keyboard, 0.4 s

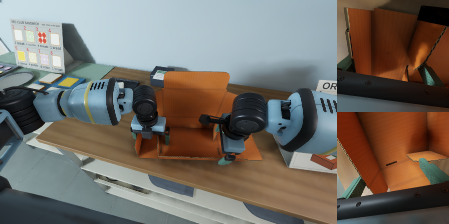R 183 433 267, 1 98 20, 10 -20 97, 110. L -64 478 314, 3 100 0, 99 -2 -11, 109. Base. Camera 492, 0 71 70, 100 0 0

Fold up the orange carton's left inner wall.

L> a4 r78 w1 i1 x39
